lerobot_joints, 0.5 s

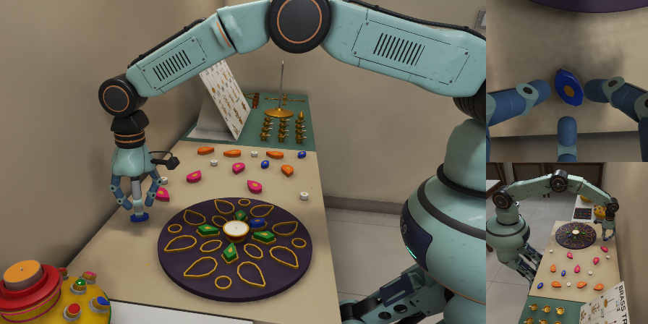R joints -1 59 52 0 60 -54, 645 17 800, -1 1 -100, 57 82 0, 33, tips 0 -24 146, 21 13 147, -21 12 146. Torso joints 249. Base. Camera 350 611 1209, 10 -90 -43, -99 -12 3
{"j1.pos": -1.3, "j2.pos": 59.3, "j3.pos": 52.2, "j4.pos": 0.2, "j5.pos": 59.7, "j6.pos": -54.4, "grip.pos": 23, "thumb_x.pos": 0.0, "thumb_y.pos": -24.3, "thumb_z.pos": 146.2, "index_x.pos": 21.1, "index_y.pos": 12.5, "index_z.pos": 146.5, "middle_x.pos": -20.8, "middle_y.pos": 12.1, "middle_z.pos": 146.3, "t1.pos": 249.1, "forward.pos": 0.0, "left.pos": 0.0, "turn_left.pos": 0.0}

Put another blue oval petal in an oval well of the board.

{"j1.pos": -1.3, "j2.pos": 59.9, "j3.pos": 52.4, "j4.pos": 0.3, "j5.pos": 58.6, "j6.pos": -54.8, "grip.pos": 26, "thumb_x.pos": 0.0, "thumb_y.pos": -26.3, "thumb_z.pos": 146.2, "index_x.pos": 23.1, "index_y.pos": 13.5, "index_z.pos": 146.5, "middle_x.pos": -22.8, "middle_y.pos": 13.1, "middle_z.pos": 146.3, "t1.pos": 249.1, "forward.pos": 0.1, "left.pos": -0.1, "turn_left.pos": 0.0}
